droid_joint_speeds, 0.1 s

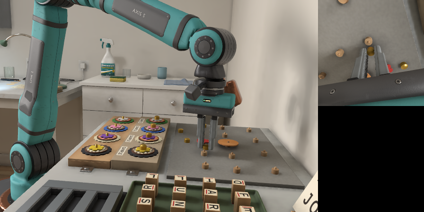R joints 13 9 103 0 68 -102, 711 -145 31, 0 0 -100, -100 1 0, 14. Camera 847 -838 264, -34 92 -21, 93 36 3

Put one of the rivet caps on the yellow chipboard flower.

[0.15, -0.18, 0.02, -0.02, 0.24, -0.31, 0.92]
